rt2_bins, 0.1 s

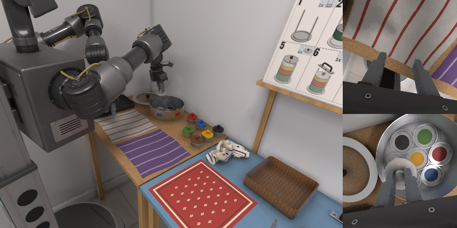R 665 -58 941, 24 -7 -97, -26 -96 0, 16. L 332 1 908, 8 0 -100, 0 -100 0, 46. Base. Camera -222 -756 1418, 71 50 -49, 59 -80 5

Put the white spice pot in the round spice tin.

0 130 131 127 128 128 128 255 128 128 128 128 128 128 148 128 128 128
